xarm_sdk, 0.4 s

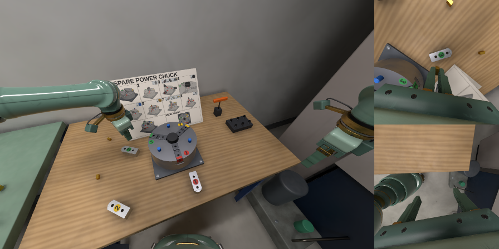R 350 -384 197, 0 0 -100, 52 -86 0, 80. L 479 255 120, 1 0 -100, 69 72 1, 9. Base. Camera 154 1 535, 69 1 -72, 1 -100 0
right.set_servo_cartesian([349.9, -384.1, 196.5, -179.9, 0.1, 31.1])
right.set_gripper_position(617)
left.set_servo_cartesian([478.8, 254.7, 120.1, 179.6, 0.4, 136.4])
left.set_gripper_position(67)
base.move(0.0, 0.0, 0.0)

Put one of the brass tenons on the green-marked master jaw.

right.set_servo_cartesian([349.6, -384.2, 196.7, -179.8, 0.0, 31.1])
left.set_servo_cartesian([489.9, 159.3, 136.1, 179.6, 0.3, 162.1])
left.set_gripper_position(0)
base.move(0.1, 0.1, 0.0)
